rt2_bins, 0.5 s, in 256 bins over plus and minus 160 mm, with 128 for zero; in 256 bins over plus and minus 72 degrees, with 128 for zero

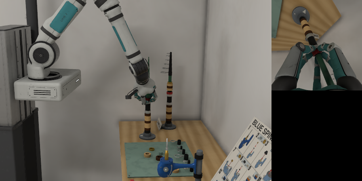R 495 219 201, 11 65 -75, 12 74 66, 24, tips 0 -20 145, 18 -7 146, 12 15 145, -11 18 146, -20 -6 147. Camera 629 -1504 681, -11 96 -25, 99 11 1

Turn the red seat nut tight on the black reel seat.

0 126 129 128 128 128 81 240 128 128 128 128 128 128 127 128 128 127 126 128 129 128 128
